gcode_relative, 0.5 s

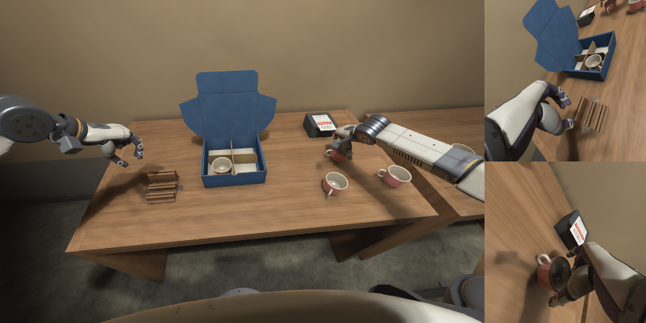R 614 -484 847, 4 -35 -94, 99 11 0, 65, tips 15 -8 124, 15 101 125, 6 44 74, -10 40 66, -21 39 60. L 500 280 991, 0 0 -100, -76 64 0, 26, tips 15 -26 125, 24 -67 125, 6 -67 126, -10 -40 66, -22 -39 60. Base. Camera 127 -7 1377, 65 -7 -76, -10 -99 0

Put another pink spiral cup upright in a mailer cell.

T1 G91 G1 X0.1 Y0.1 Z-10.5 A-0.2 B0.1 C-0.1 S62.8
T1 M100 (thumb) 0.0 2.5 0.4
T1 M100 (index) 0.0 -2.5 0.0
